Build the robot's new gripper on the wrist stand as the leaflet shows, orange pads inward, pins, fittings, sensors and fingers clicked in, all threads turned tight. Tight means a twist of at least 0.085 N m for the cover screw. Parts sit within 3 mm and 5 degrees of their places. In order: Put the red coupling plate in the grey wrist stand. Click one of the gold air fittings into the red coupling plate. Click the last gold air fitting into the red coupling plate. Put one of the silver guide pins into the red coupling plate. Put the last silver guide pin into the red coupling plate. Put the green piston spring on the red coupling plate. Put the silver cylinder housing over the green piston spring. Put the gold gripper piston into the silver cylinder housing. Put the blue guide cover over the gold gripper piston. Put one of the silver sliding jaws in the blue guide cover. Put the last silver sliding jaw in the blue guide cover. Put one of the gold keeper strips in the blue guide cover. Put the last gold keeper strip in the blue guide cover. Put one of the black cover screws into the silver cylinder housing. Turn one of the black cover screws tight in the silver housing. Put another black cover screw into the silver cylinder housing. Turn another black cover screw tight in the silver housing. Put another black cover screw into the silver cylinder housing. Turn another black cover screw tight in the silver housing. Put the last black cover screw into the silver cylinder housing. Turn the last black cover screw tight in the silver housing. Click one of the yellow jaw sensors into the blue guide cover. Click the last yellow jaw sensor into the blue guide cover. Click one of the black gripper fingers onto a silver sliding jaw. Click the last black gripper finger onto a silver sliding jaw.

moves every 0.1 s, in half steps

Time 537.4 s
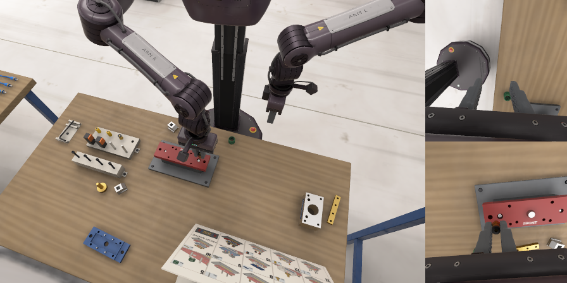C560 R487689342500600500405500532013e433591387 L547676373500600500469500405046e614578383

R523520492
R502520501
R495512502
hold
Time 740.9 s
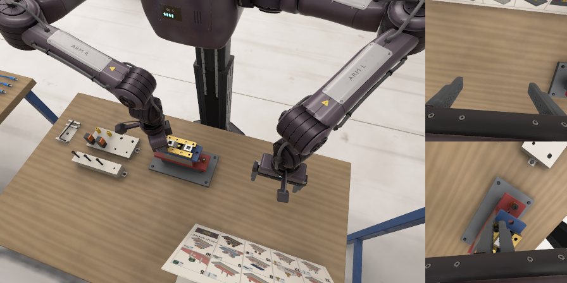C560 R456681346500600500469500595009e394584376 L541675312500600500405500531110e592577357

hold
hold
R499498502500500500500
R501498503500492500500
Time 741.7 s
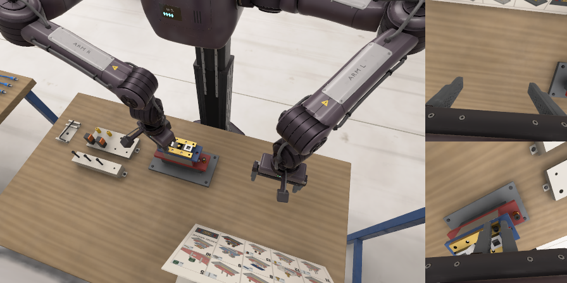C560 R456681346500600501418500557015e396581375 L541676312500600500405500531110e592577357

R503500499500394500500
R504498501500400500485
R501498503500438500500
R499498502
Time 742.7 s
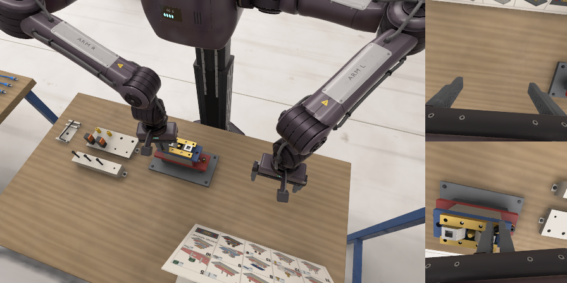C560 R457681345499600500400499508009e399575374 L541676312500600500405500531110e592577357

R494498504498584499500
R496498505501560498500
R497498503500520500500
hold
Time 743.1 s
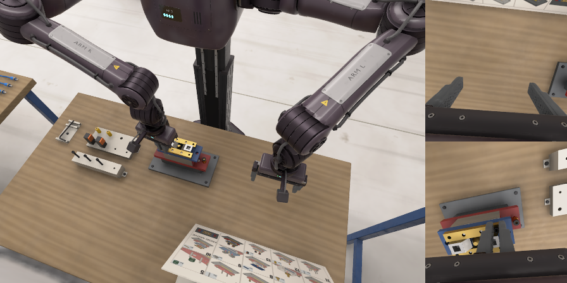C560 R456681346500600500409500542009e397579375 L541676312500600500405500531110e592577357

hold
R496498505500546500500e500506500
R495498507500584500500
R496498505500560500500
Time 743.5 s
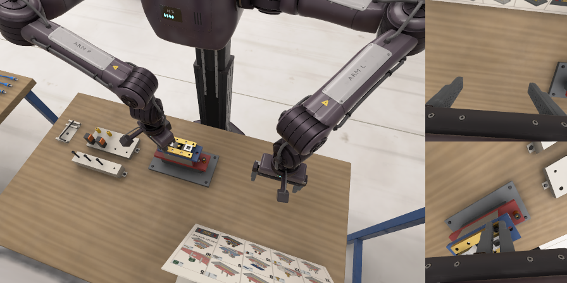C560 R456681346500600500431500572009e396581376 L541676312500600500405500531110e593578357

R497498503500520500500
hold
hold
R496500505500546500500
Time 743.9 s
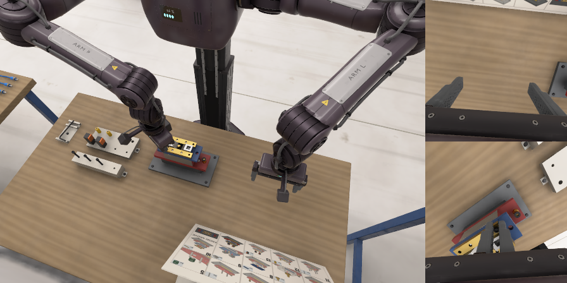C560 R456681346500600500438500578009e395581376 L541676312500600500405500531110e593578357

R495500507500584500500
R497500507500560500500
hold
R500500504500504500500
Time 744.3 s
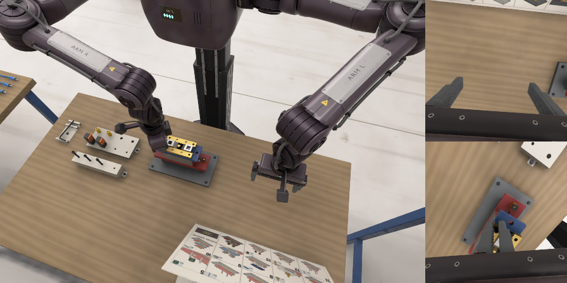C560 R455681346500600500469500595008e394585376 L541676312500600500405500531110e592578357

hold
hold
R500500504500500500510
R499500504500500500506
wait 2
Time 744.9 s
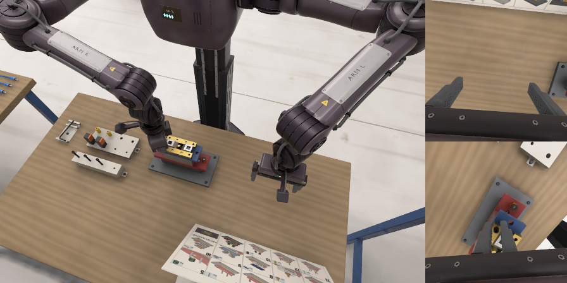C560 R455681347500600500470500595018e394585376 L541676312500600500405500531110e593578357

R499498502500492500500
R500498500500454500500e509482495
R501498498500414500500
R503498499500396500500
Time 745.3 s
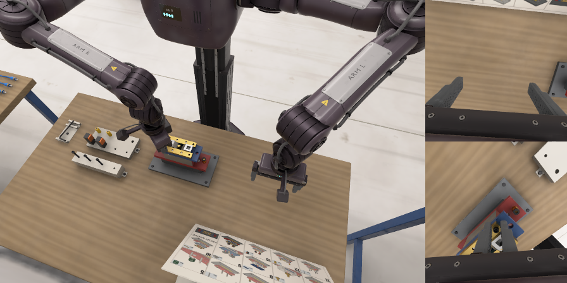C560 R456681346500600500439499579014e395582376 L541675312500600500405500531110e592577357

R504498500500394500500
R504498500498394499500e517470494
R504498501500400500486
R501498503500438500500
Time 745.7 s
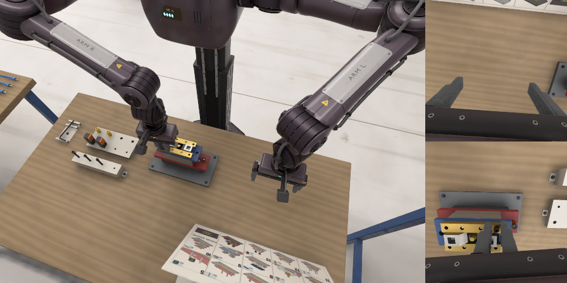C560 R457681346499600500401499511014e399576374 L541676312500600500405500531110e592577357

R499498502
hold
hold
hold
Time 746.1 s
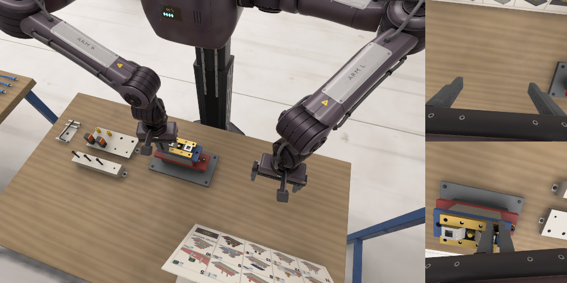C560 R457681346499600500400499503008e399575374 L541676312500600500405500531110e592577357

hold
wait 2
R497498503500544500500
R494498504500584500500
R496498505498562499500
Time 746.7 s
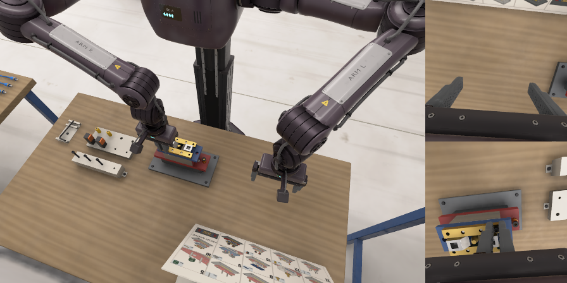C560 R456681346500600500408500539009e398578375 L541676312500600500405500531110e592577357

hold
R499500504500504500500
hold
R499500504500500500510
R499500504500500500506
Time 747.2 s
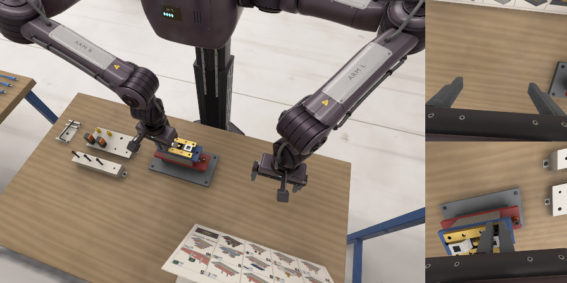C560 R456681346500600500410500543009e397579375 L541676312500600500405500531110e592577357

hold
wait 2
R499498502
hold
hold
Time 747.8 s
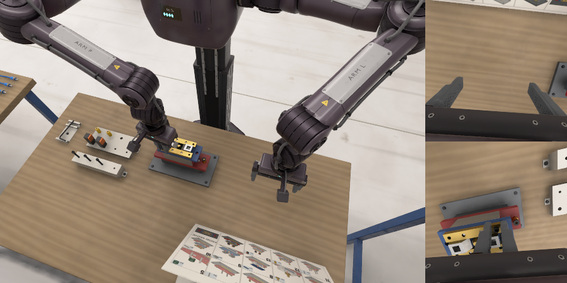C560 R456681346500600500410500543015e397579375 L541676312500600500405500531110e592577357

hold
hold
R501498503500454500500e512482496
R504498501500416500485
R502498501500440500500
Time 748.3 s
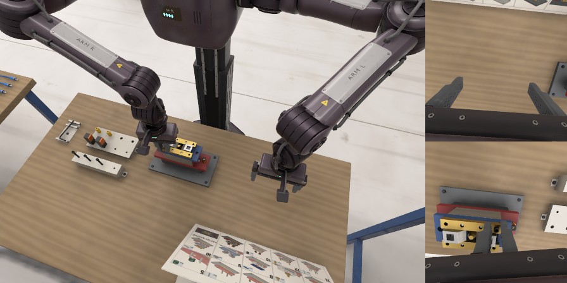C560 R457681345500600500400500507015e399576375 L541676312500600500405500531110e592577357

R499498502500480500500
hold
hold
hold
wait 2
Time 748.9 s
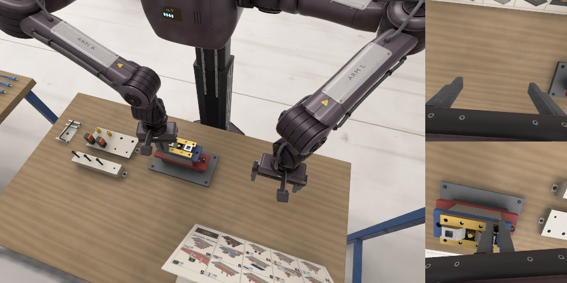C560 R457681345499600500400499503008e399575374 L541676312500600500405500531110e592577357

R496500505501546498500
R494500504501584498500
R496500505500560500500
R499500504499522502500
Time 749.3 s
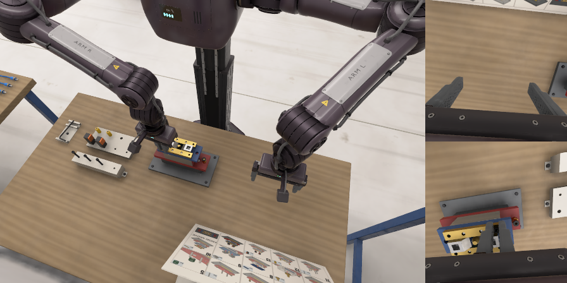C560 R456681346500600500409500541009e397579375 L541676312500600500405500531110e592577357

R499500504
hold
R499500504500508500500
R496500505500546500500e493508502
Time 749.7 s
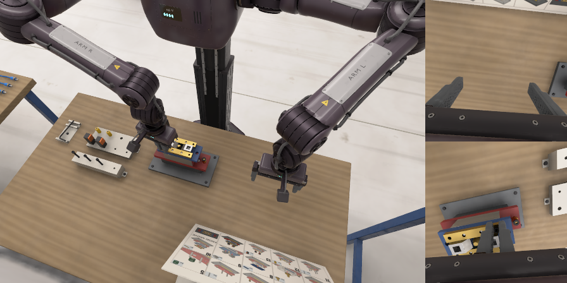C560 R456681346499600500410499544009e397579375 L541676312500600500405500531110e592577357

R495500507500580500500
R496500505500558500500
R497500503500520500500
hold
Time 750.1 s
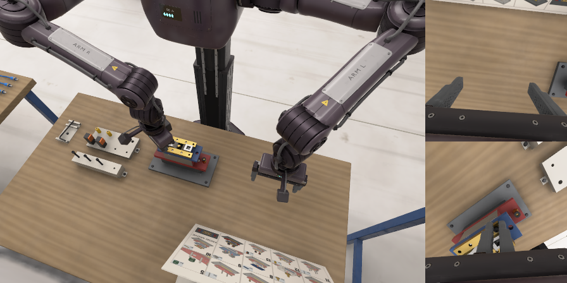C560 R456681346500600501434500575009e395582376 L541676312500600500405500531110e592577357

hold
R496500505500546500500
R495500507498584499500
R495500507498560499500
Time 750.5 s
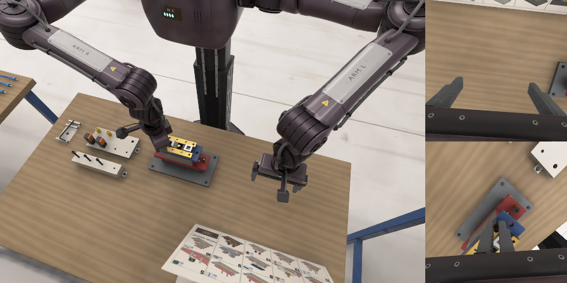C560 R456681346500600500461500592008e394585376 L541676312500600500405500531110e592577357

hold
hold
hold
R499500504502500501510
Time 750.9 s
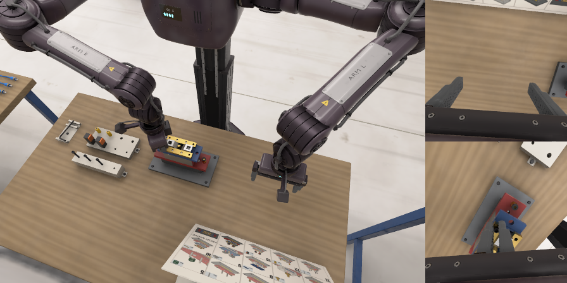C560 R456681346501600500470501595008e393585377 L541676312500600500405500531110e592577357

R499500504502500501506
hold
hold
hold
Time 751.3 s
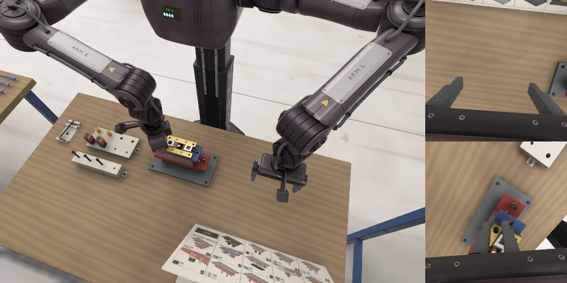C560 R455681347500600501470500595018e394585377 L541676312500600500405500531110e592577357

hold
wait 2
R499498504
hold
hold
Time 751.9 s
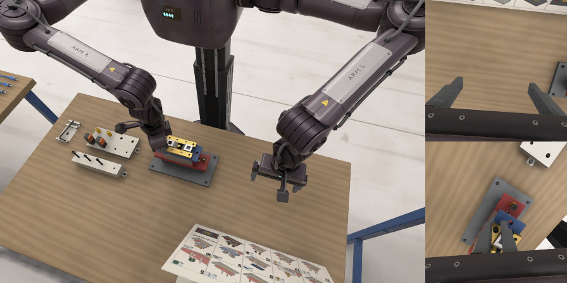C560 R455681347500600501470500595014e394585377 L541676312500600500405500531110e592577357

R497486503e505472498
R490472503500498500503e502454501
R469474503500490500500e482466512
R444482501500482500507e465476525
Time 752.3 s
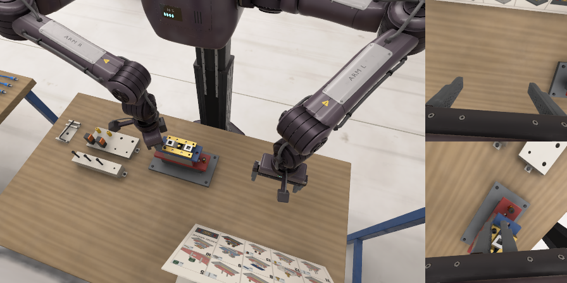C560 R452677347500600501467499594014e392579378 L541676312500600500405500531110e592577357

R420490501498474499500
R407498502500470500506
R403502501500470500500
R405508501500468500500
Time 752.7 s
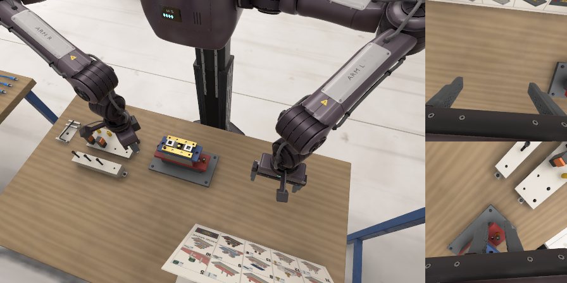C560 R430677346500600500445500583026e380575387 L541675312500600500405500531110e592578357

R407512502500468500500
R407516502500470500500e466492538
R405520501500470500500
R408524500500470500500
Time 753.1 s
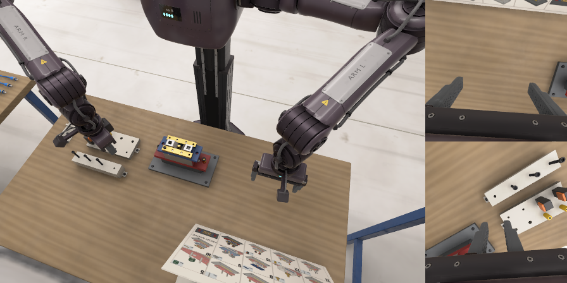C560 R410681346500600501426500568026e372574396 L541676312500600500405500531110e593577357

R415534503500472500500
R426538503499476502500e481528521
R450536502499484502500e487532512
R473530502500492500500e498522499
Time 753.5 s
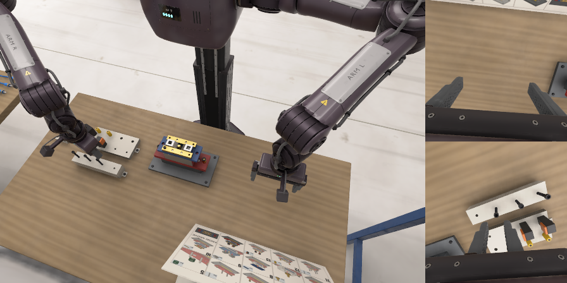C560 R396689345500600501417500556026e367579401 L541675312500600500405500531110e593577357

R491516501
hold
hold
hold
hold
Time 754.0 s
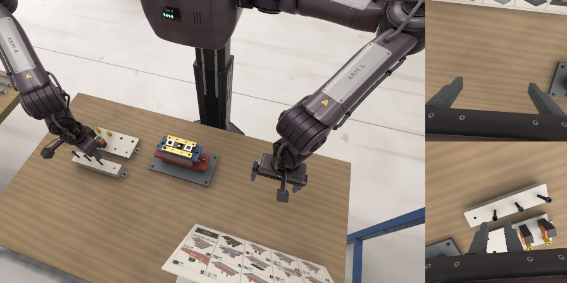C560 R395690345500600501417500555026e367580401 L541675312500600500405500531110e593577357

hold
R501512503
R501526503
R499528502
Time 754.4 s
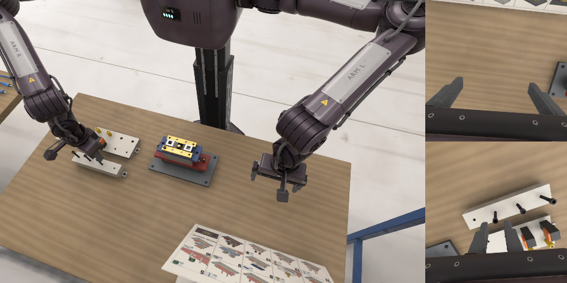C560 R396694345500600501417500555026e368581400 L541676312500600500405500531110e593577357

R499522502
hold
R500502504
R499500504497500501474
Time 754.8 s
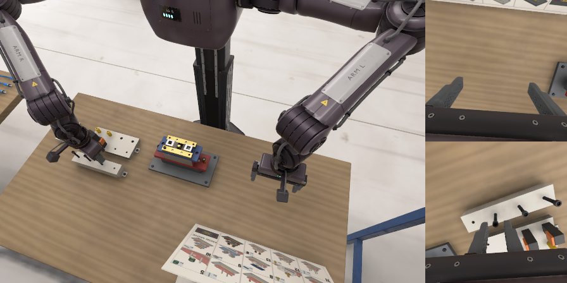C560 R396696345500600500417500555026e368583399 L541676312500600500405500531110e593577357

hold
hold
hold
hold
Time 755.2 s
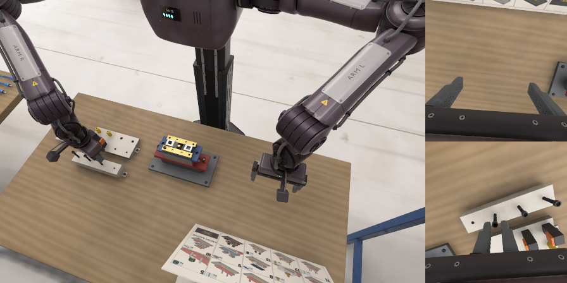C560 R395697345500600500417500555010e368583400 L541676312500600500405500531110e593577357

hold
hold
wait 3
R501480503
R501460503
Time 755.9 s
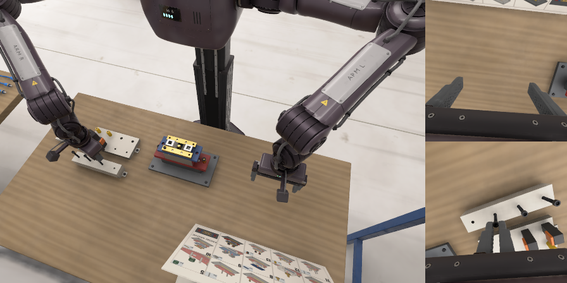C560 R396696345500600500417500555009e368582400 L541676312500600500405500531110e593577357

R499450502
R499446502
R506442502
R516440504501498498500e504468501
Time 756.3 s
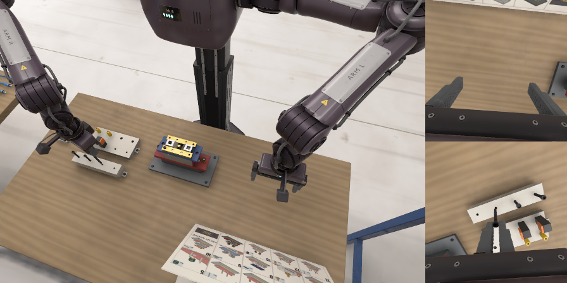C560 R396683345500600499417500555009e366577403 L541676312500600500405500531110e593577357

R543438506503496499500
R571438506502494501500
R589446509500492500500
R596454508500492500500
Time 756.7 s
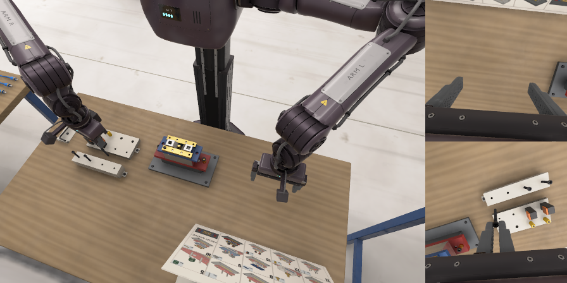C560 R410670346500600500414500551009e369570401 L541676312500600500405500531110e592577357

R598462508500492500500
R600466509500492500500
R600470509500492500500e552482450
R601472510500492500500e560470451
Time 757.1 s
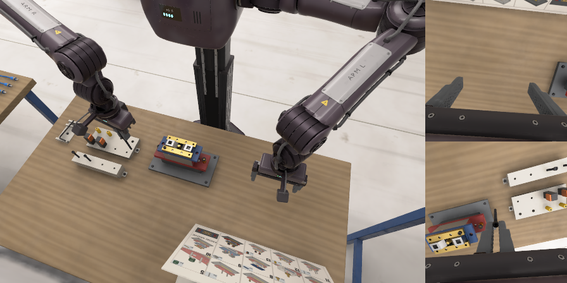C560 R432662348499600500411499546009e379567391 L541676312500600500405500531110e592577357

R601476510501492498500e568466454
R601478510501490498500e571476455
R601480510498490499500e571490457
R601484510498492499500e574498458
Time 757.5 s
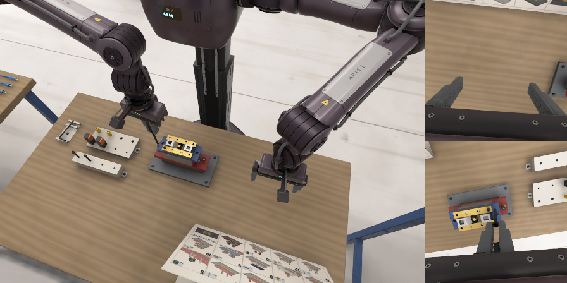C560 R456658350499600500408499540009e394561381 L541676312500600500405500531110e592577357

R601488510501492498500e582500461
R600492509501492498500
R581502508498494499500
R557512507500494500500
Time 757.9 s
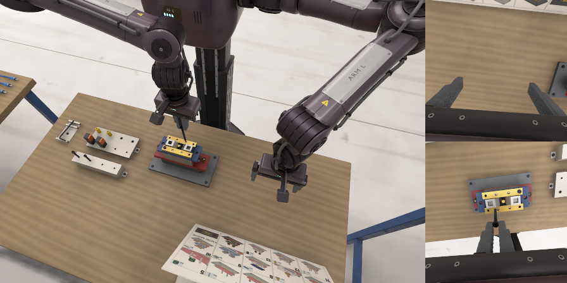C560 R475656351500600500406500535009e411561374 L541676312500600500405500531110e592577357

R528518505
R505520504
R497512503
hold
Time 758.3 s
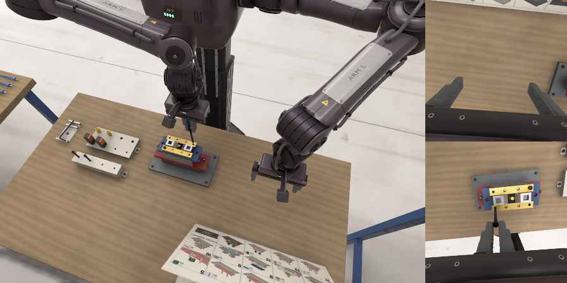C560 R481660351500600501406500533009e415564372 L541676312500600500405500531110e592577357

R499498504498500499500
hold
hold
R501506503
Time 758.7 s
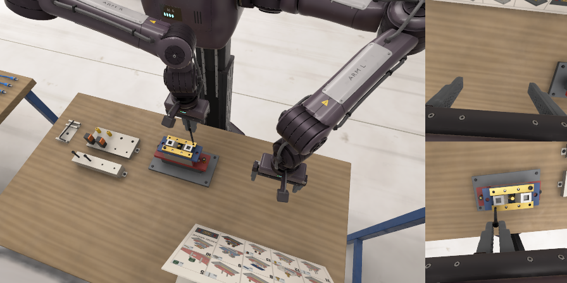C560 R481660352500600500406500533009e415564372 L541676312500600500405500531110e592577357

R500512504
R499512504
R499510504
R499510504
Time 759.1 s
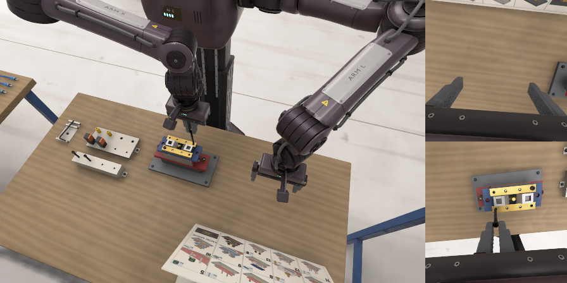C560 R481663352500600500406500533009e415565371 L541676312500600500405500531110e592577357

R499508504
hold
hold
hold
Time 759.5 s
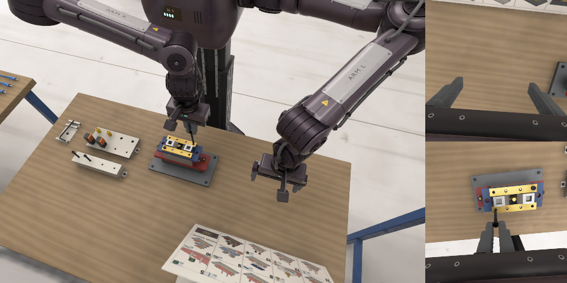C560 R481664352500600500406500533009e416566371 L541676312500600500405500531110e592577357

R499508504
R499516504
R499520502
R499518502
